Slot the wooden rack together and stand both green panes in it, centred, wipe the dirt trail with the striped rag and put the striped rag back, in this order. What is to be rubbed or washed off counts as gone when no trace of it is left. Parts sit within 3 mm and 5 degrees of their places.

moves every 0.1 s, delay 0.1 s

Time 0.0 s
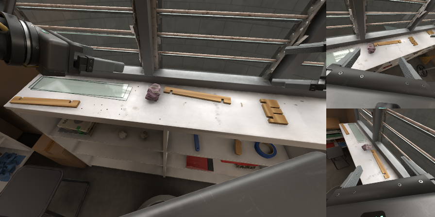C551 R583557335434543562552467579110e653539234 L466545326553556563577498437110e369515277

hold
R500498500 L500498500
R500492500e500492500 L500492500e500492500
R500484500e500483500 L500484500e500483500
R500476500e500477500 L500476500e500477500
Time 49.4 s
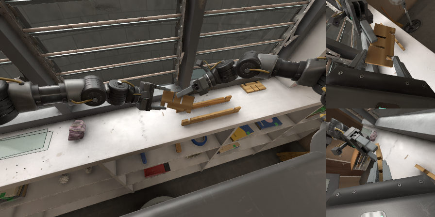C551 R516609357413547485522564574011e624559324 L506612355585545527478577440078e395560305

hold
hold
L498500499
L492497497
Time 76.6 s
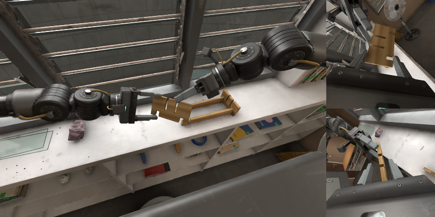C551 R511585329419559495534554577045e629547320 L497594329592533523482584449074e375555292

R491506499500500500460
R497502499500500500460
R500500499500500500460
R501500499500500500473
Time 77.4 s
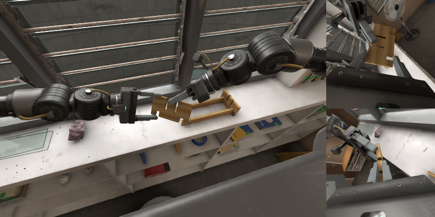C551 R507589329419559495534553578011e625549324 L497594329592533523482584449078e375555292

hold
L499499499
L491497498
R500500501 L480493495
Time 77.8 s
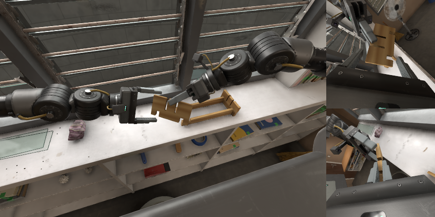C551 R507589329419559495534553578011e625549324 L496594329592533523482584449095e375555292

R502503504502504499500 L464490492500499501500
R506508509504508496500 L451490490499498503500
R511513516506513493500 L443499491496495506500e467480460
R514517522508517492500 L439509493494492510503e470477459
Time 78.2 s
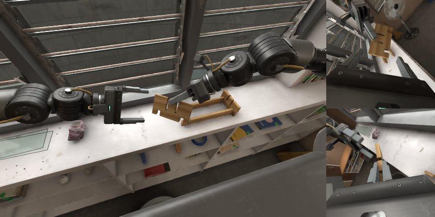C551 R508591331420561501539551577011e625549323 L483590326591535524482584449095e364552282

R514517522507516492500 L437515496492489513500
R513514520505512493500 L437517497491488514500
R512513519503511493500 L436519497491488514500
R511514519503511493500 L435518497491488514500
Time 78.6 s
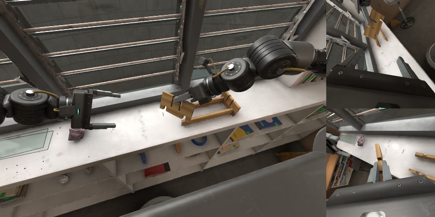C551 R514597340430568522559538571011e624548325 L457595324580551532477575438098e353544265

R514518524505515491500 L435518496491488515500e488486469
R519523529507520489500 L435518496491488515500e491485473
R522525530509523487500e467490523 L435518496491488515503e493488476
R523524528511524488500e455485528 L434518496491488515500e495492480
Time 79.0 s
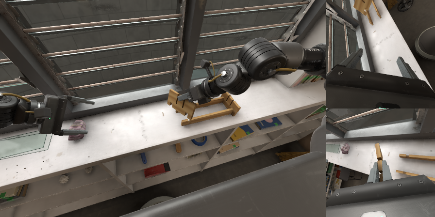C551 R520605350445574540577526558011e619548329 L431603323562569537475562425098e347539252

R519519523512521490500e446478529 L434518496492488514500e497493483
R515518517511518491500e435471528 L433518495492488515504
R511523511510513494500e428476526 L433517494491488515500
R509529506509510496500e426485521 L433517494491487515500
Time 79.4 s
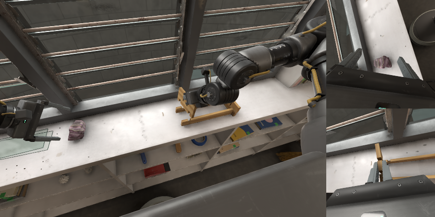C551 R528614359471572563593507535011e599540340 L404610321541584536478548415102e345536243

R506528503506505498500e444496514 L434517495491487515500
R504523502e469502508 L435516495491488515500
R503514500500501499500e487504503 L435515494491488515503
Re496502501 L436514494492488515500
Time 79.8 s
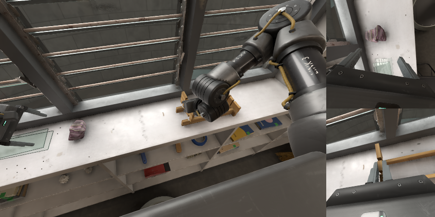C551 R530625361480566572596500527011e578537346 L377617318517594530486533407102e346534242

L435514493492488515500
L434515493491488515500
L434515493491488515500
L434515493491488515503e505508521
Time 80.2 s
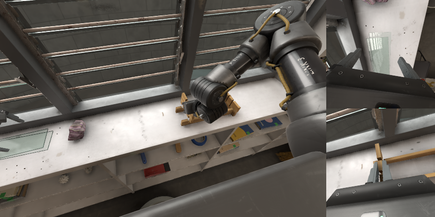C551 R530626361480567572596500526011e576538346 L350623316494598520497520402105e346534246

L435514493491488515500e506511523
L435513493492488515500e508512528
L435513493492488515500e511513532
L437513492492488515500e514516537
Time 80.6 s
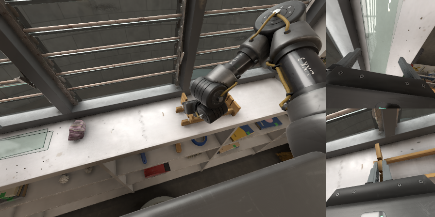C551 R530626361480567572596500526011e577538346 L323629313473596505511508401108e348538254

L443513494493489514500
L452514496494491512500
L468521497495495509500
L482528498497497506500
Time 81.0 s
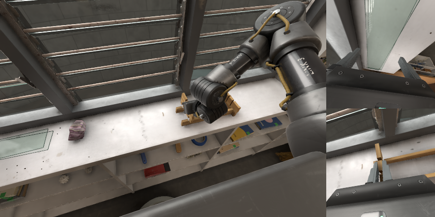C551 R530626361480567572596500526011e577538346 L299635310457590489526501403108e355546269

L493529500
L498524501
L500514501
hold
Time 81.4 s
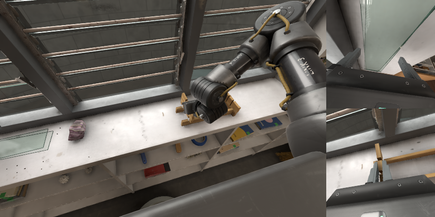C551 R530626361480567572596500526011e577538346 L295646310453587486529500404108e359558275

hold
hold
hold
R500500500
R500502501
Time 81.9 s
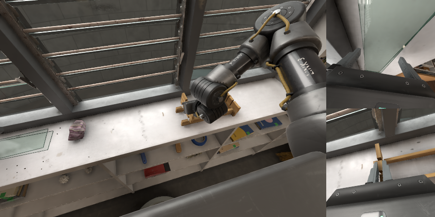C551 R530626361480567572596500526011e577538346 L294648310452587486528500404108e359559275

R501505501
R501506501
R501505501
R501505500
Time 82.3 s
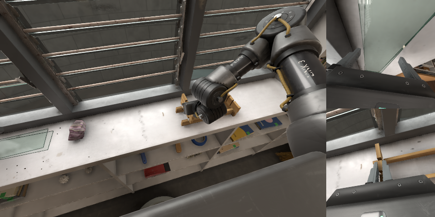C551 R531628361481567572596500526011e579541346 L294648310452587486528500404108e359559275

R500505500
R500506499
R500506499
R500506500
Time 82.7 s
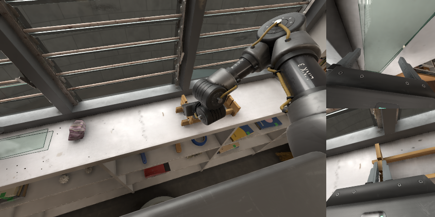C551 R531630361480567572596500526011e581544346 L295648310452587486528500404108e359559275

R500505500
R501506500
R500506500
R500506499
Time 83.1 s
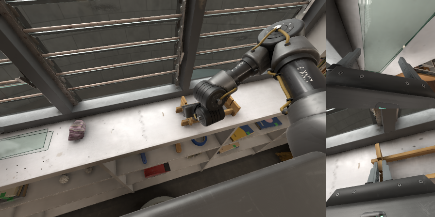C551 R531633361481567572596500526011e583547346 L295648310452587486528500404108e359559275

R500505499
R500505500
R500505500499500500500
R500506499
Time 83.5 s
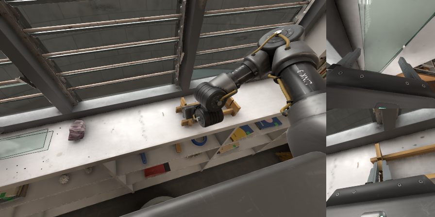C551 R531635361481567572596500526011e586550345 L295648310452587486528500404108e359559275

R500506499
R500506500
R500505500
R500503499
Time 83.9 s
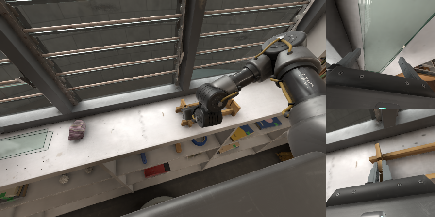C551 R531638362481567571596500526011e589554344 L295648310452587486528500404108e359559275

hold
hold
R500500500500500500500
hold
hold
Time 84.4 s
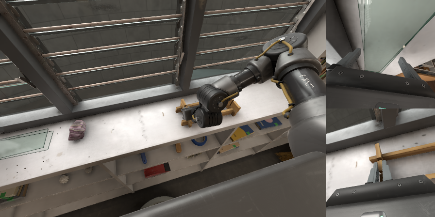C551 R531638362481567572596500526011e590555344 L295648310452587486528500404108e359559276

hold
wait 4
R500500500500500500529 L500503500
L499507500
L499508500
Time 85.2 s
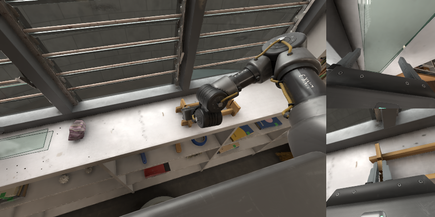C551 R531638362480567572596500526011e590555344 L294648310452587486528500404108e359559276

R500499499 L499507501
R502493493 L499504500
R503485487499499500500
R502471486e428445509
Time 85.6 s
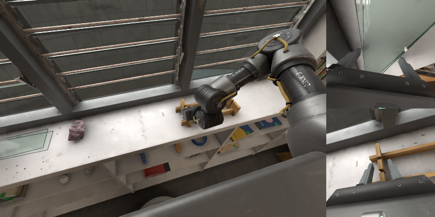C551 R531636359480567571596500527040e586553345 L294651310452587486528500404108e360562277

R502462489e414427500
R503462496501501499500e439434491
R503471499
R504485501
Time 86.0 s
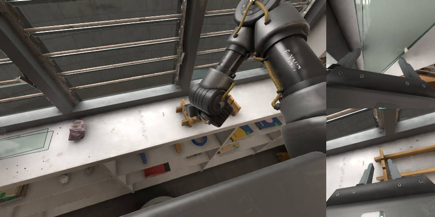C551 R532622356479567571596500527040e562529346 L294651310453587486528500404108e362562277

R504495502 L504497501500500501500
hold
hold
hold
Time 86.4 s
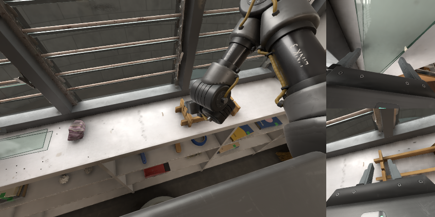C551 R532620356480567571596500527040e560524344 L294650310452587486528500404108e359561276

hold
hold
R501500500 L501499500
L500499500
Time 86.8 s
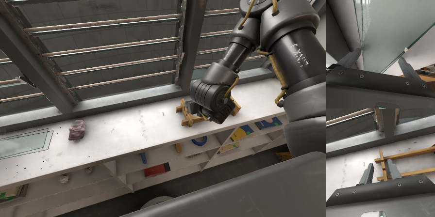C551 R532619356480567571596500527040e561524344 L294651310452587486528500404108e361562276

hold
L499501499
hold
hold
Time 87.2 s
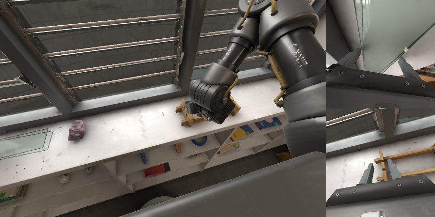C551 R532619356480567571596500527040e560523344 L294651310452587486528500404108e361562276

L501499500500500500460
L501499500500500500460
L500499500500500500460
L500500500500500500460
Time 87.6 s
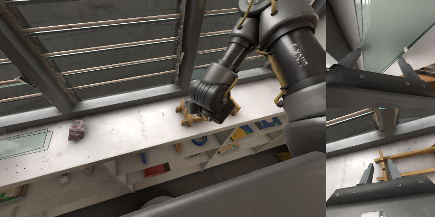C551 R532619356480567571596500527040e560523344 L294651310452587486528500404106e360562276

L499500500500500500490
L500500500500500500490
L500496500500500500490
L500491500
L500484500
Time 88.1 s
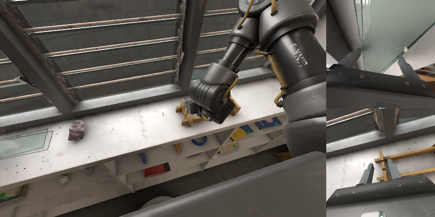C551 R532619356480567571596500527040e560523344 L294650309452587486528500404106e360561276

L501481499
L502482500
hold
hold
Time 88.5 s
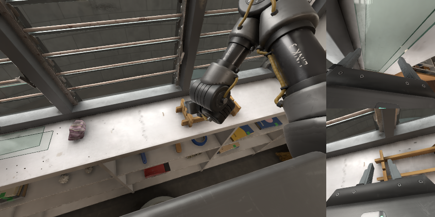C551 R532619356480567571596500527040e560523344 L294645310452587486528500404106e359557275

hold
L501498500
hold
hold
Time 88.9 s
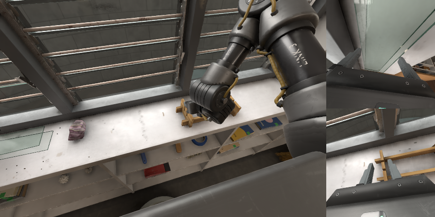C551 R532619356480567571596500527040e561523344 L294645309452587486528500404106e359556274

hold
hold
L502497500
L502496501
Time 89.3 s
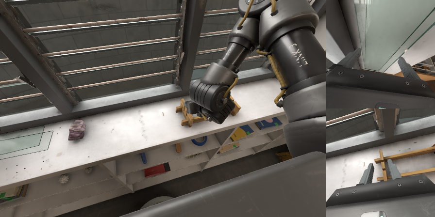C551 R532619356480567571596500527040e560523344 L294645309452587486528500404106e359556275

hold
hold
hold
R493502495496498502500 L502486500
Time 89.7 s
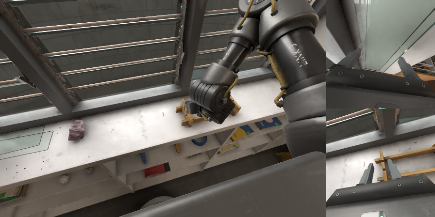C551 R532619356480567571596500527040e560523344 L294644310452587486528500404106e359556275

R484503492492495505500 L502476500
R476502490488492509500 L508470500
R470500488485488511500 L515470500500501500500
R462498485482485514500 L527476499500502500500
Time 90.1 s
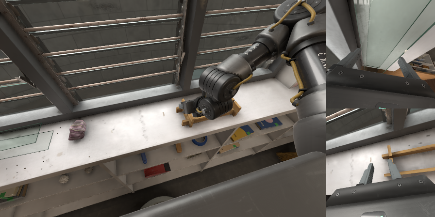C551 R524621353470574560594511533040e585532343 L296636310452587486528500404106e358550273

R454497483480484516500 L539485498500503500500
R450497481479483517500 L550491499501505499500
R449497481478483517497e510522497 L559492500501506498500
R452497481478483517500e499518502 L565491500500506498500
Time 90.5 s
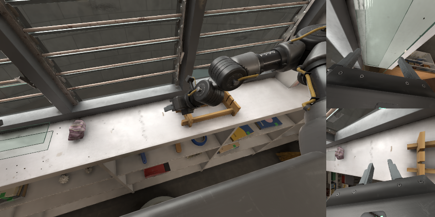C551 R505621346444578529580541545040e603546339 L313631310451587490523501403106e354541266

R455496481478483516500 L567490500500506499500
R456497481478483516500 L567490501500506499500
R455496481478483517500 L566490500501506499500e513481516
R455495481478484516500 L565491500501506499500e520474523
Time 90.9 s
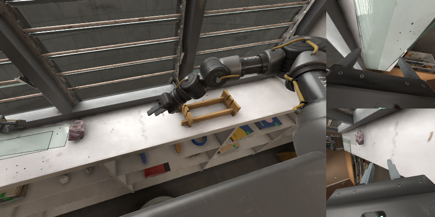C551 R486620339426566490557570544037e599554341 L339627309452587494515502401106e354536265

R455494481478484516500 L565491499500507498500e525474527
R456494481478484516500 L567491499500507498500e530476531
R459494482478484516500 L566491499500506499500e535476533
R460494482479484515500 L567491499500506499500e540479535
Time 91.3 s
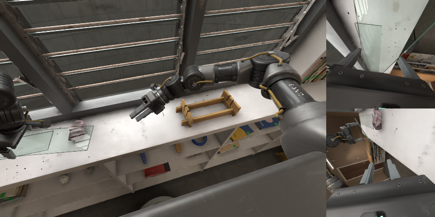C551 R467618332420540455530591528037e585567344 L366624309452588500506503400106e364526276

R463495484480486514500 L566491499500507499500e547477535
R469494487484488512500 L566490499500507499500e551479534
R479496490489492508500 L566491499500506499500e553485532
R489497494494496505500 L567491498500506499500e553487528
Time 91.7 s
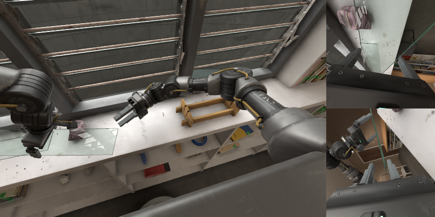C551 R453616326426511433508599507037e565581343 L392621309453588504498503400106e383517290

L568491498500507499500e564481525
L566491499500507499500e565481519
R502499500500500500500 L563491499500506499500e559487514
L551493498500505499500e546493509
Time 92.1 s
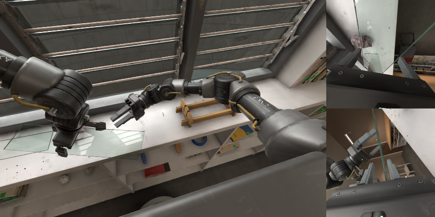C551 R451615325427506431505600503037e560584342 L418618309455589508490504401106e407511300

L535495499500504499500e533495505
R498500499 L518497499e517498502
L507498499e508499500
hold
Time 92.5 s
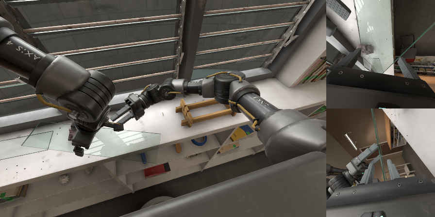C551 R451615325428506431505600503037e560584343 L431616308456589510486504401106e421509303

hold
hold
hold
hold
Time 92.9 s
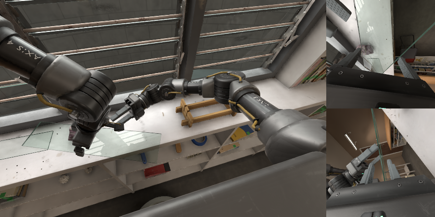C551 R451615325428506431505600503037e560584343 L431616308456589510486504401106e422509303

R501500499
L500499499
hold
hold
hold
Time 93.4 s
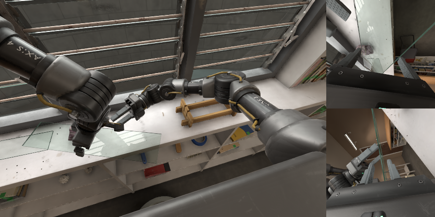C551 R451615325428506431506600503037e560584343 L431617308456589510485504401106e422509303

R494500493
R487501486
R481502479
R478503477
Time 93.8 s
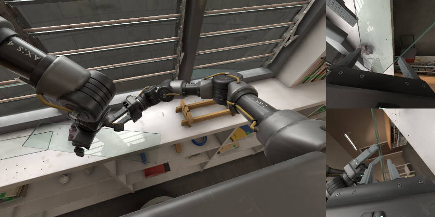C551 R447616322428506431505600503037e558585342 L431617308456589510486504401106e422509303

R480503479500500499500
R485502483500500499463
R492501490
hold
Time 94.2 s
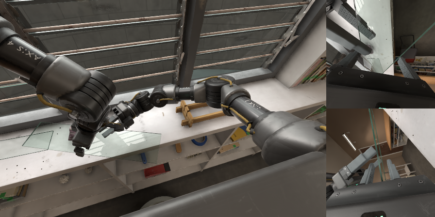C551 R440617314428507431506600503029e553587341 L431617308456589510486504401106e422509303

hold
R501499500
hold
L500499499500500500510
hold
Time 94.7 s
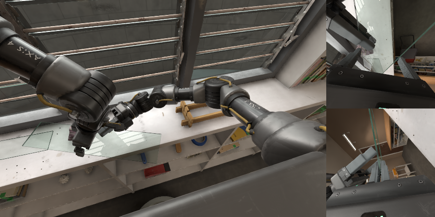C551 R440617314428507431506600503005e552588341 L431617308456589510485504401106e422509303

hold
hold
L501498499
L500490499
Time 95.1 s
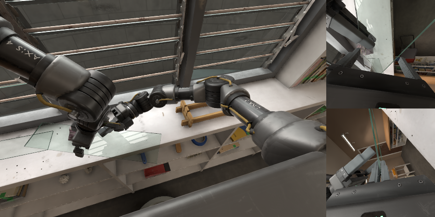C551 R440617314428508431508600504005e552587341 L431616308456589510485504401110e422509303

L498479499
L494471498
R502497499500500501500 L488470497500499500500
R509497503503499502500 L478480498500498500500
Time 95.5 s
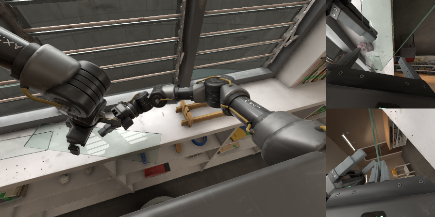C551 R440617314428508431507600504005e552587341 L430609308456589510485504401110e419503299

R520496509506498502500 L467493499500497501500e471495488
R534494516510497502500 L453504500500496501500e462503489
R546492521515497502500 L443509501499496501500e452510486
R553490524517496503500 L439513500499495501500e448515484
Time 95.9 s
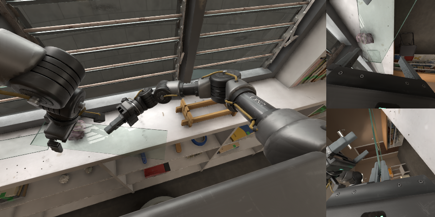C551 R448616317430514430506599514005e558581344 L417605308456589509489504401110e407499293

R554489523517495502500 L438514499500495501500e449517481
R555489524518495502500 L437515499500495501500e451518479
R554490524518496503500 L438516499500495501500e455519478
R555491526518496503500 L439516499500495501500e459519477
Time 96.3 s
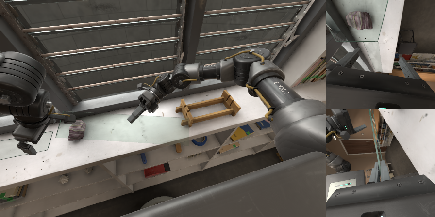C551 R470613327434531432502592540005e574564346 L391611308454589504496503400110e385506286

R555491526518496502500 L444514500500496501500
R555491526518496502500 L455511500500497501500
R555490525518496502500 L467508500500497501500
R555490525518496502500 L472506500500498501500
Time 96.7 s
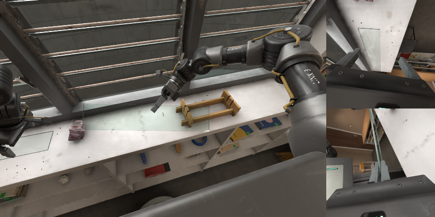C551 R492610337437547438496578563005e589548344 L368617308454589501502502400110e370514277

R555490526518496502500 L472506500500498501500e482516487
R554490527517496503500 L471507499500498501500e482518487
R553490527517496502500e529483483 L470508499500497501500
R554490527518497502500e532491481 L470508500
